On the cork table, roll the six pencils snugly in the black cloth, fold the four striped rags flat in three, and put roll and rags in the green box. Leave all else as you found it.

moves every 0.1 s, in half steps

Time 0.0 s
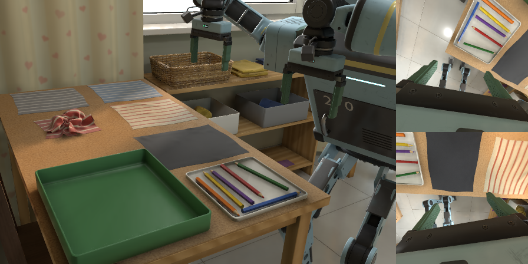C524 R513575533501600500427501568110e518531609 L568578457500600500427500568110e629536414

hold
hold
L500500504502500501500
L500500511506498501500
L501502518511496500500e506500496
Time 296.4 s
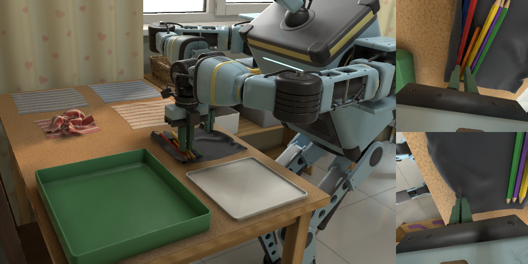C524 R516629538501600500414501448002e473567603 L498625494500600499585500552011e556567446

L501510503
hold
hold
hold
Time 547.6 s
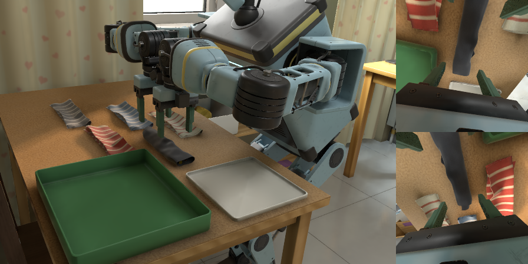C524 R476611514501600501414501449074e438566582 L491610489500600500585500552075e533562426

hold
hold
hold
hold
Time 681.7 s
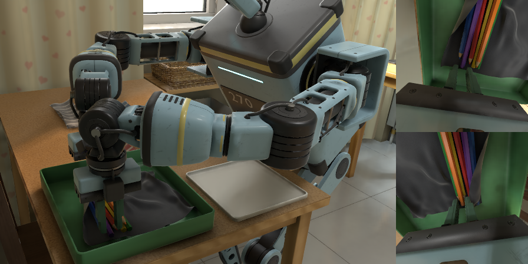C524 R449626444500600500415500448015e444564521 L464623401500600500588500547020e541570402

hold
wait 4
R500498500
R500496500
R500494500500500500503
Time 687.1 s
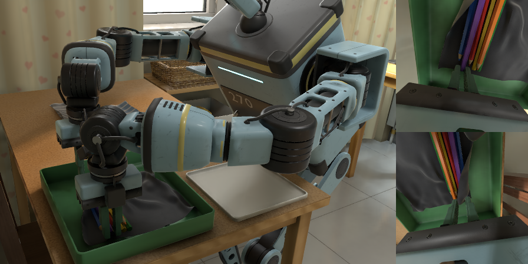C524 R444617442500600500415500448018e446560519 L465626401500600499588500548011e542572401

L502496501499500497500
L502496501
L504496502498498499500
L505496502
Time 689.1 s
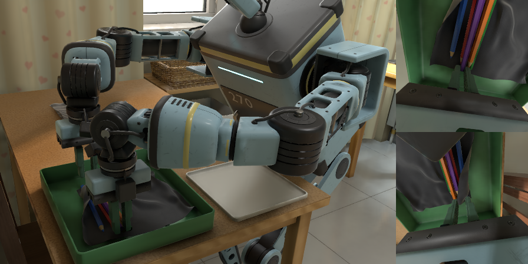C524 R444617442500600500415500448018e446560519 L469625404501600497585500552011e545572399

L500500500500500500506
hold
hold
hold
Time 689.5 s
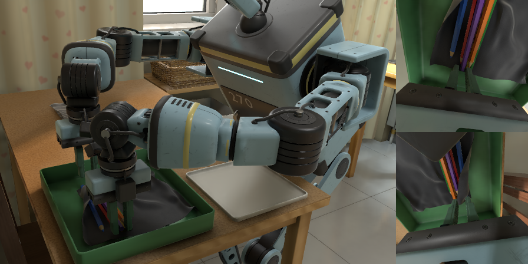C524 R444617442500600500415500448018e446560519 L469625404501600497585500552017e545572399

hold
hold
hold
hold
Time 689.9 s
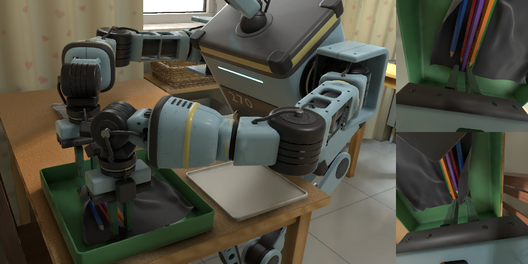C524 R444617442500600500415500448018e446560519 L469625404501600497585500552017e545572399

R499500502
R497502501 L501496498
R495504502 L503492499
R492508503 L503488497
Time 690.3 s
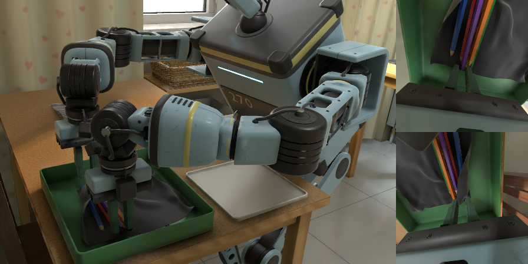C524 R444618442500600500415500448018e446561519 L469624404502600497585500552017e545571399

R489508504 L502488496
R489510506 L502488496
R488510508 L496488498
R486512507 L489488504
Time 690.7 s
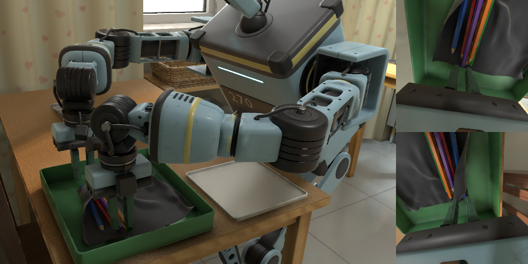C524 R441620443500600500415500448018e445562521 L469621403501600497585500552017e545570399

R487510505 L481488509502500501500
R489510504 L472490514504500502500
R492508503 L468492514
R494506504 L469494517502500501500
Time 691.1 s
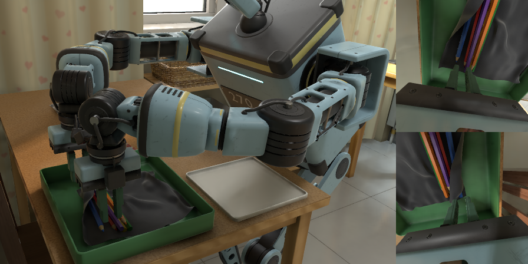C524 R439622444500600500415500448018e444563521 L463619406501600499585500552017e540569402

L471496516503502499500
L477500514503502497500
L479506513504502495503
L481508514506504492500
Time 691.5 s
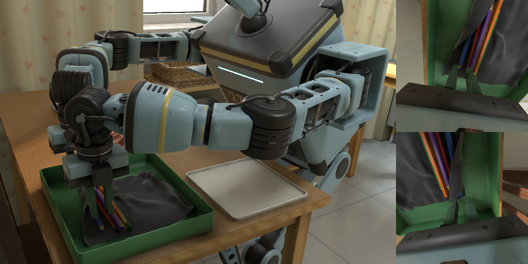C524 R439622445500600500415500448018e444563522 L458620409504600502586496551020e534569408

R498500499 L484508512507504490500
L489506510506504492500
L493504506
hold
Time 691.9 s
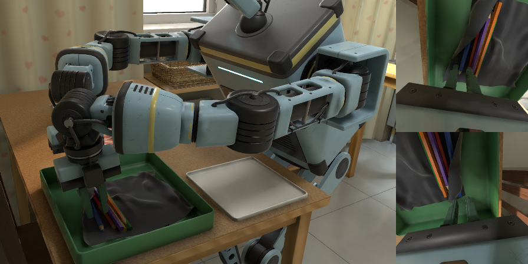C524 R438622444500600500415500448018e444563522 L456621411509599506587490548020e528569414

L500500500
hold
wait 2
R500504500498500504500 L501506498
R502508501496500509500 L500510496
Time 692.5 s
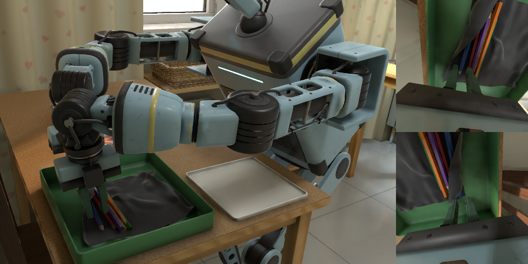C524 R439623444499600500415499448018e444563522 L456621411509599505587490548020e528570414

R501510503494500508500e492494509 L500512496
R499510502495500507500 L501510498500502500500e498498499
R499510502498500505500 L500510500
R500510500498500504500 L501508498
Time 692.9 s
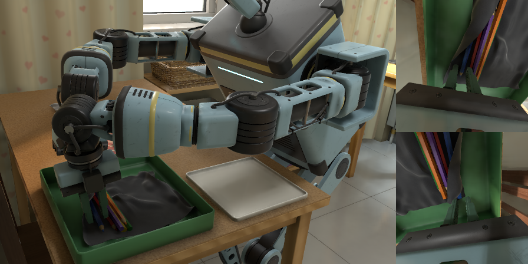C524 R439625445493600496415492448018e442563524 L456624410509599505587490548020e528570414

R500512500 L502510501
R499512502 L500510500
R499510502 L500510500
R500508500 L500508500
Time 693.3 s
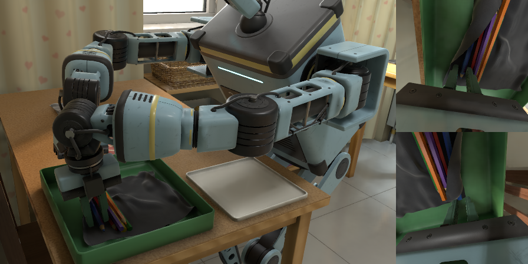C524 R439627445492600496415491448018e442564524 L456626410509599505587490548020e528571414

L500506500
L500504500
hold
hold
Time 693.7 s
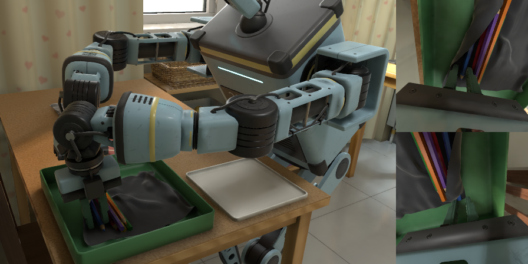C524 R439628445492600496415491448018e442564524 L456627410509599505587490548020e528572414

hold
R500502500
R500506500
R500508500
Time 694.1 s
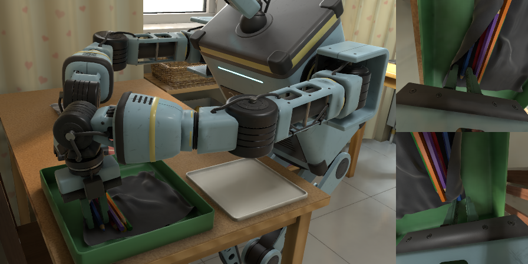C524 R439628445492600496415491448018e442565524 L456627410509599505587490548020e528572414

R498506499
R500506500
L500502500
hold
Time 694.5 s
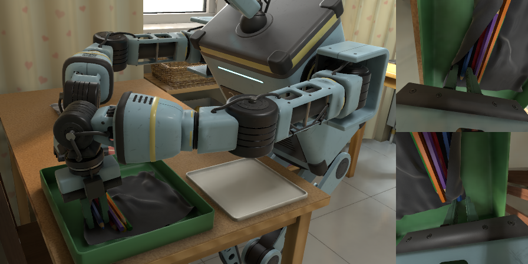C524 R439628445492600496415491448018e442565524 L456627410509599505587490548020e528572414

hold
hold
hold
hold
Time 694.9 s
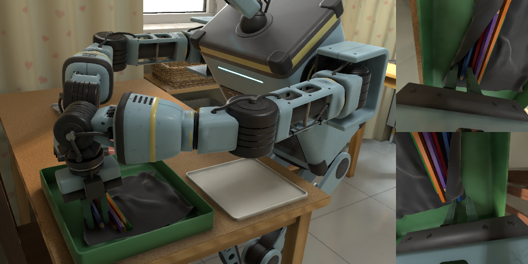C524 R439628445493600496415491448018e442565524 L456627410509599505587490548020e528572414

hold
L502500501500500500497
hold
L502500501500500500497
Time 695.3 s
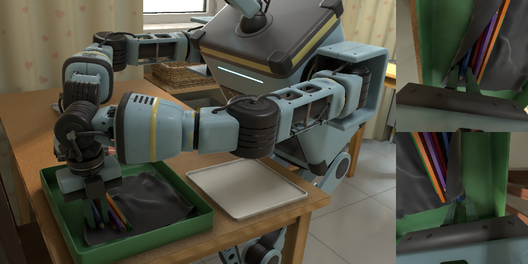C524 R439628445493600496415491448018e442565524 L456627410509599505587490548017e528572414

hold
L500500500501500498497
hold
hold
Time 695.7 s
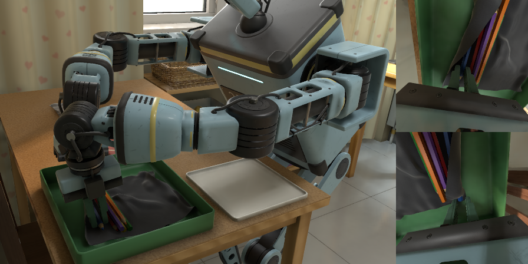C524 R439628445493600496415491448018e442565524 L457627410509599506587489547012e528572414

hold
hold
L501500492
L506500485
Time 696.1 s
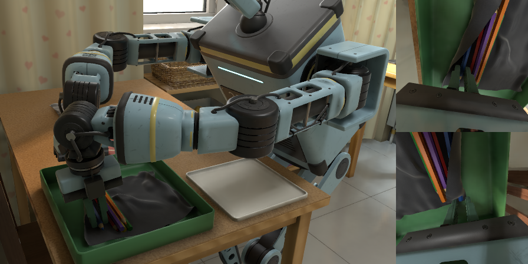C524 R439628445493600496415491448018e442565524 L457627410509599506587489547011e528572414

L508500482
L507500484
L506500485
L507500488
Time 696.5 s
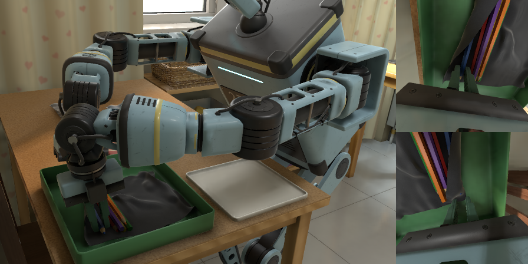C524 R439628445493600496415491448018e442565524 L458626406509599506587489547011e530572412

L505502489
L504502491
L503500493
L503500493
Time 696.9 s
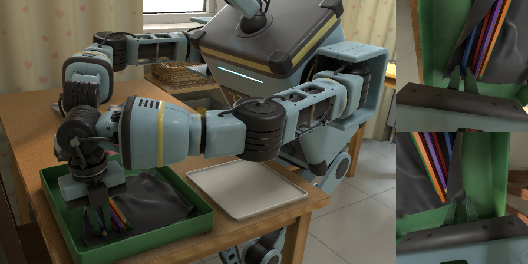C524 R439628445493600496415491448018e442565524 L459627405509599506587489548011e531572411

L502500495
hold
hold
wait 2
R500496500
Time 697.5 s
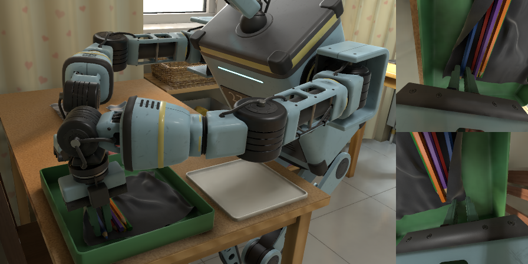C524 R439628445493600496415491448018e442565524 L460627404509599505587489548011e531572411

R500490500
R500484500
R500480500500500500504
R502478501
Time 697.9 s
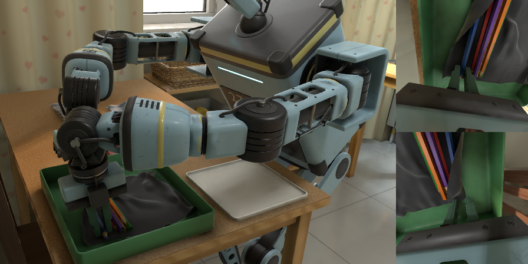C524 R439626445493600496415491448018e442563524 L460627404509599506587489548011e531572411

R504478500501500498511
R508478497502500495500
R511476496505500493508
R512478497505500493500
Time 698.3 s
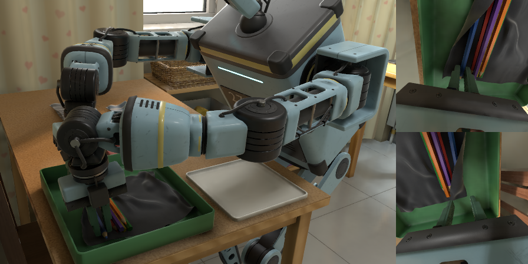C524 R440621444495600497415494448038e443562523 L460627404509599505587489548011e531572411

R512480497502500495505
R510484498502500495500
R507490499
R504496500503500499500
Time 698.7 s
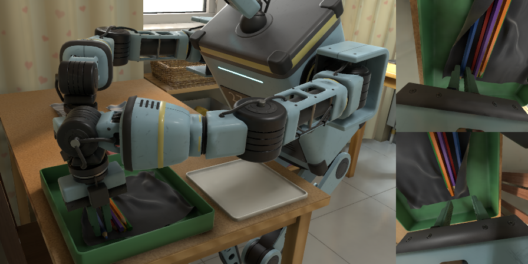C524 R442617444499600500414499448044e444560522 L460627404509599505587489548011e531572411

hold
hold
hold
L496498498499498502500
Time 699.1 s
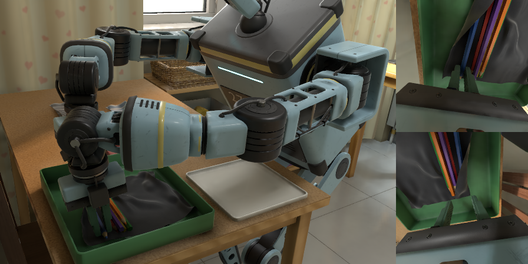C524 R443617444499600500415499448044e444560521 L460627404509599505587489548011e531572411

L493496495496498505500
L492496494496498505500
L492498494498498504500
L491498496498498504500
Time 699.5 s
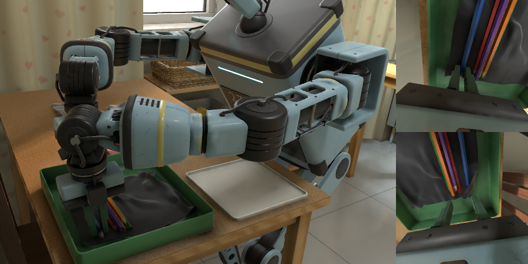C524 R443617444499600500415499448044e444560521 L458626403506600504587493549011e531571411

L493498497498498504500
L491496496498498504500
L489498495496498505500
L486498498496498505500
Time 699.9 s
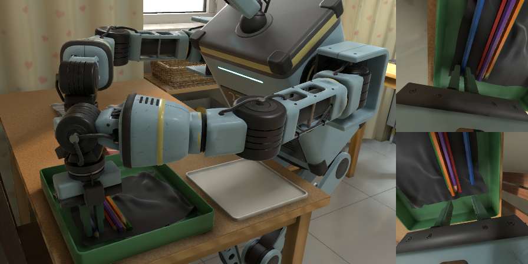C524 R443617444499600500415499448044e444560521 L456625402503600501586497551011e531571411

L486498498498496504500
L487498499498496504500
L487498499
L489498500499498502500
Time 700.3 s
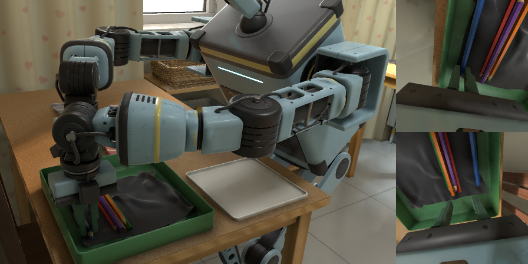C524 R443617444499600500415499448044e444560521 L453625401501600500585499553011e529571413

L493498501499498502500
hold
hold
hold
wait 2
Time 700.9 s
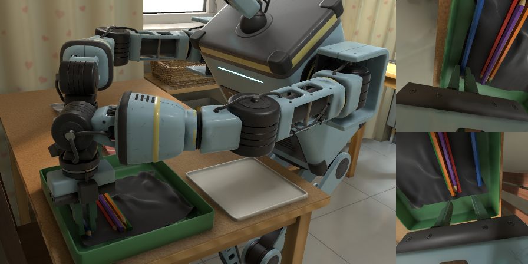C524 R443617444499600500415499448044e444560521 L452625402500600500585500553011e528571413

R498494499 L505492502
R496488498 L510486507500502500500
R495486496 L512482507
R495488496 L513484506
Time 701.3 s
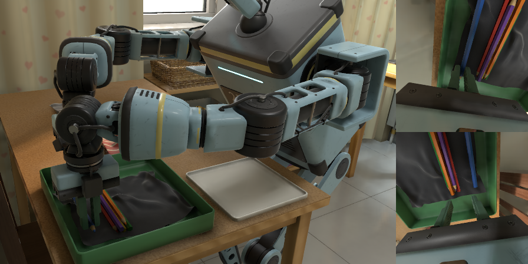C524 R442614443499600500415499448044e445560521 L455622403500600500585500552011e530570411

R495492498 L514488508
R496494498 L516492509500502500500
R496496498 L515494511
R495498496 L517494512
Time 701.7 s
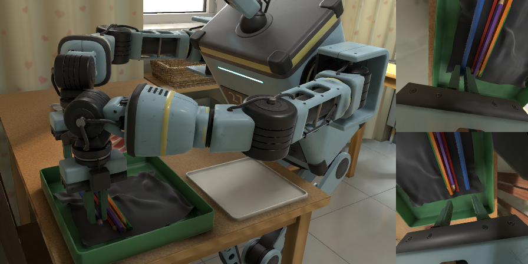C524 R441613443499600500415500448044e445559520 L458620405500600500586500552011e534569407

R495500496 L518496514
R496502494 L520498515
R497500492 L519498517
R497500492 L517498516
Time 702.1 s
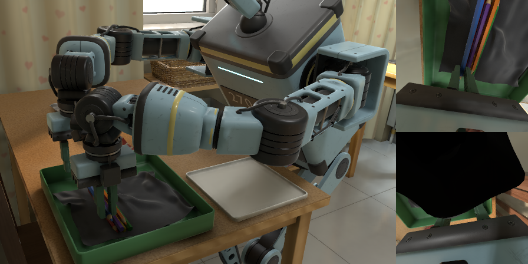C524 R440613441499600500415500448044e446559519 L462619408500600500586500552011e538570404

R497500492 L514498513e513494490
R497500492 L513500510
R499500493 L512500507
R500502491 L509502508
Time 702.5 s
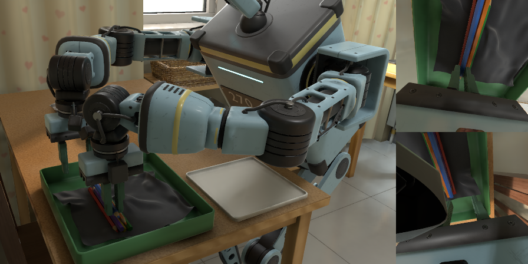C524 R440613440499600500415499448044e448559517 L465619411500600500586500552011e540569402

R498500490 L508502508
R498500490 L507504505500502500500
R499500493 L505506502
L504506502
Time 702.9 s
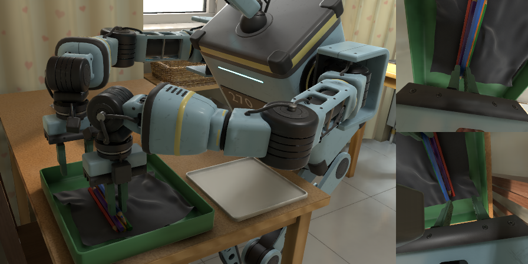C524 R439613438499600500415499448044e449560515 L466620412500600500586500551011e542570401

L502504501
L500504500
L500504500
L500504500
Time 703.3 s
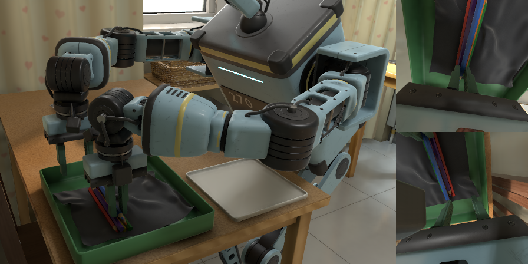C524 R439613438499600500415499448044e449560515 L466621412500600500586500551011e542570401

hold
hold
hold
L499500502500498500500
hold
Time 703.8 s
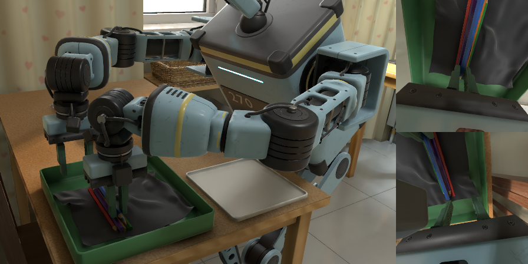C524 R439613438499600500415499448044e449560515 L466621412500600500586500552011e542571401

L499502502500498500500
L499502502500498500500
L499500502500498500500
hold
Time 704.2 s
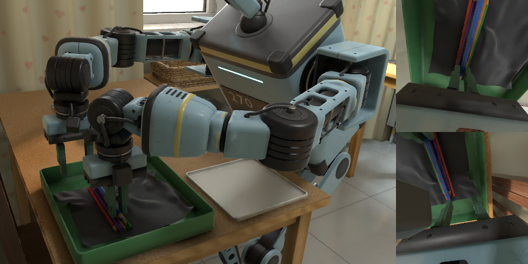C524 R439613438499600500415499448044e449560515 L466622412500600500585500553011e542571401

hold
L500500500500500500505
hold
hold
hold
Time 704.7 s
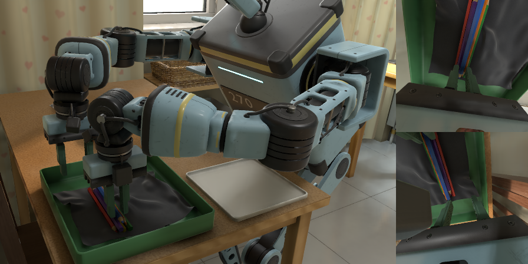C524 R439613438499600500415499448044e449560515 L466622412500600500585500553016e541571401

hold
hold
hold
hold
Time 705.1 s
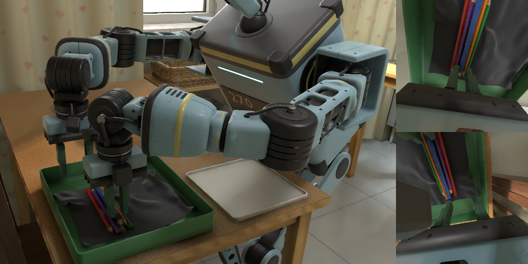C524 R439613438499600500415499448044e449560515 L466622412500600500585500553016e541571401

hold
L500496500
L500492500500500500503
L500488500500500500503
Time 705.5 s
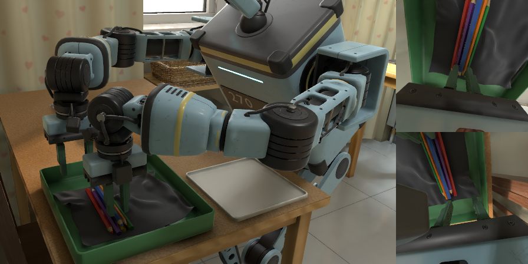C524 R439613438499600500415499448044e449560515 L466620412500600500585500553019e541570401

L500486500
L496488498501500498497
L493492495
L488494493502500496500
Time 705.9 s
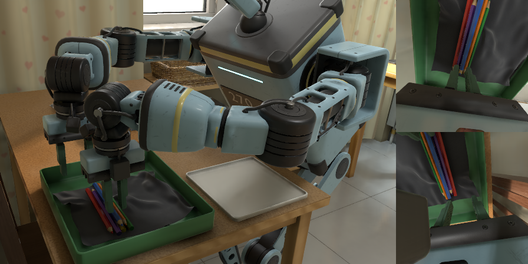C524 R439613438499600500415499448044e449560515 L465618411501600500585499553016e540569402

L484492491504502495497
L482494492504502495500
L484496491502502495500
L488498493502502496500
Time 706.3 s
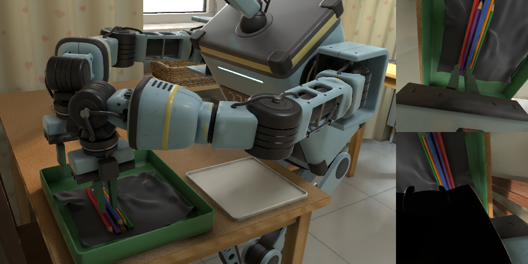C524 R439613438499600500415499448044e449560515 L461617410505600503585494552013e535568406

L492498494502500496500
L497498497501500498500
hold
hold
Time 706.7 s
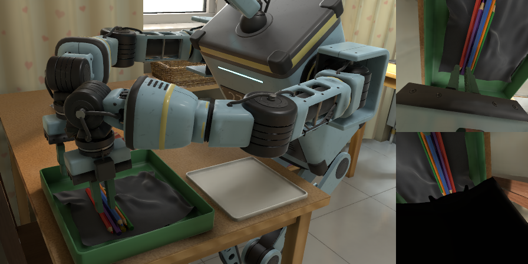C524 R439613438499600500415499448044e449560515 L461617409506600504586493551013e534568408

R501508492498500499489 L492504494
R505518485498500499481 L484508491
R505522483 L482512490
R505520485500500500495 L485512489
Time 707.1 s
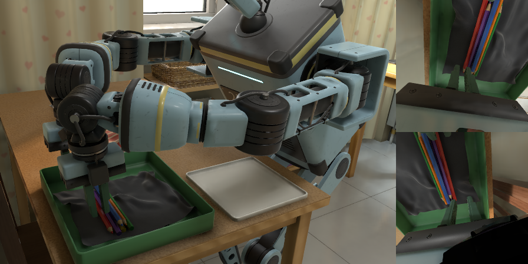C524 R440617435500600500415499448020e451562512 L458619407506600504586493551013e531568410

R504520486 L489510491
R502520490500500500497 L492512494
R501522494501500498500 L495514498
R502522496502500496500 L496518498
